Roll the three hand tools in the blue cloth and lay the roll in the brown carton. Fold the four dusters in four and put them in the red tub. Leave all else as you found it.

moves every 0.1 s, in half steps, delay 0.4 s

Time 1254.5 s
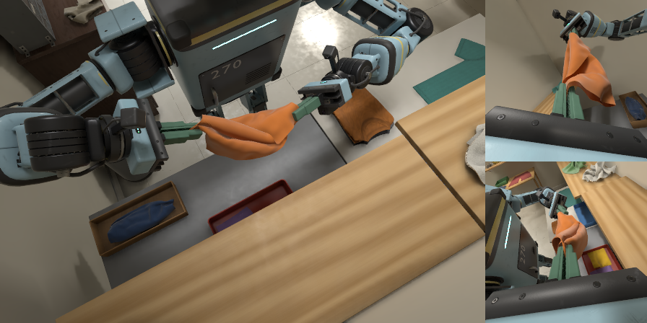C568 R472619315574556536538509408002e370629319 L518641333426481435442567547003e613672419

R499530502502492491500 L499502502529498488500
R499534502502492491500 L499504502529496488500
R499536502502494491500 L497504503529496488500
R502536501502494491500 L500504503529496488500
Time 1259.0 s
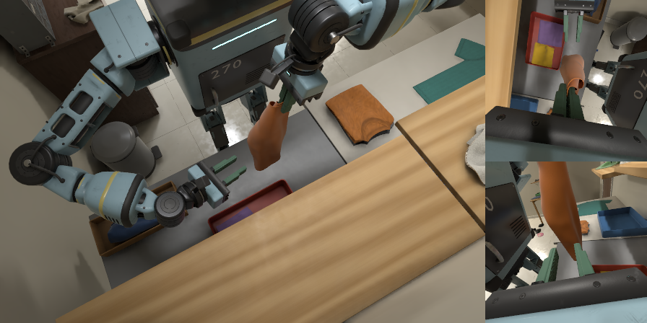C568 R487685325574526562564500423029e375653315 L513640338482598490454500589003e587603382

R478492489500500500525 L504498501504500495500
R457484480 L507498504505500491500
R454478477 L506498505506502490500
R463476482 L506498505506502487500
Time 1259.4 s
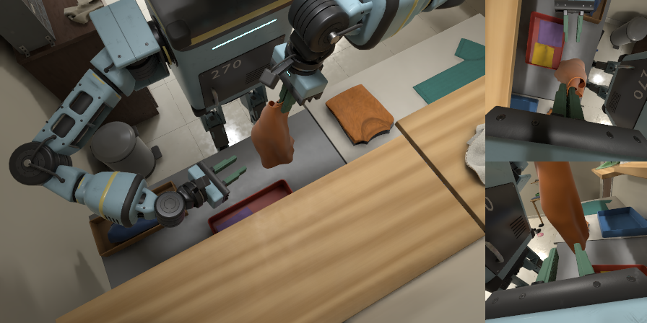C568 R487685325574526562564500423029e375653315 L513640338482598490454500589003e587603382

R478474489 L509498505506500487500
R491470495500502500500 L510498506506498487500
R500466500500504500500 L510498506509500486500
R502462501500504500500e488482508 L511498509507500485500
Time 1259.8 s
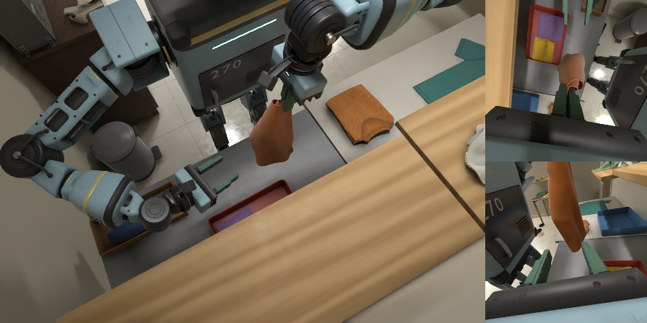C568 R479681321574527562564500423054e370651318 L514639339488599494455500589003e586602381

R500460503500504500500e492482506 L511498509507500485500
R503456503498506499500e491484508 L512498507509500484500
R505452504501506498500 L512500507509500484500e482482500
R505448504501504498500 L514498509507500485500e482476506
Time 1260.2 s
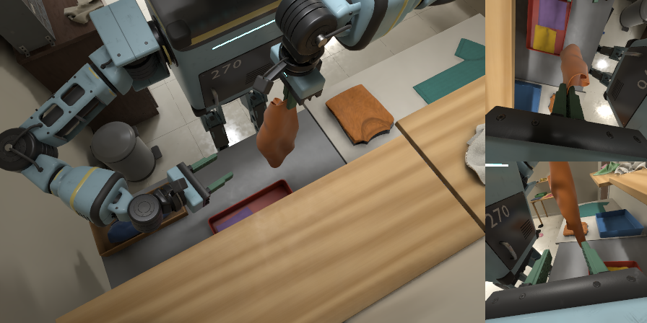C568 R477675320575527560563500422054e367648321 L516639340498600499455500589003e582599380

R506442505500504500500 L514496512507500485500e482474509
R509444505500506500500 L512498510507500485500e481476507
R507466504 L508500506e488484505
hold
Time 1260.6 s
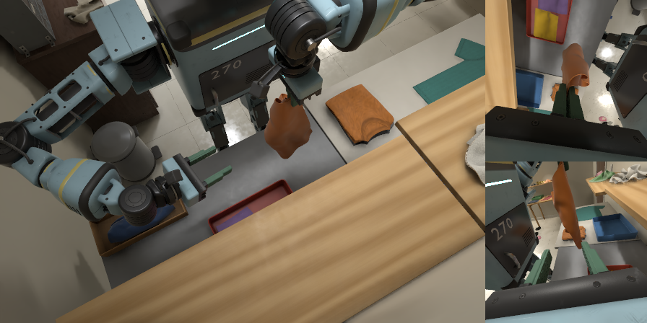C568 R478666321577526557560500420054e365645322 L519639342509599505455500589003e578596380

hold
L501498498
hold
hold
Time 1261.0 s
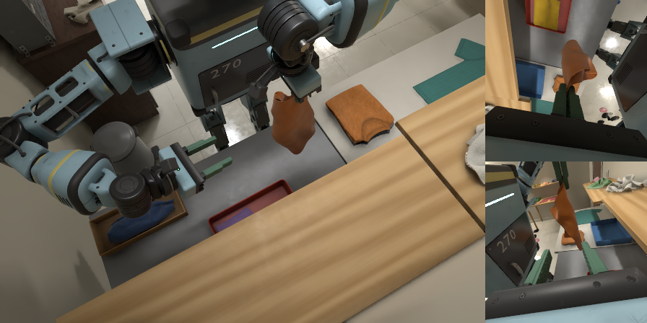C568 R479655322579526555557500418054e365642323 L521639344519598509455500589003e575591381

hold
hold
hold
hold
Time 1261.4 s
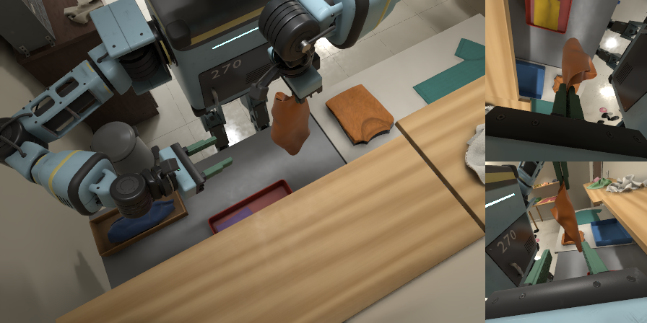C568 R479655322579526555557500418054e365642323 L521638343519598509454500589003e575591381

hold
hold
hold
hold
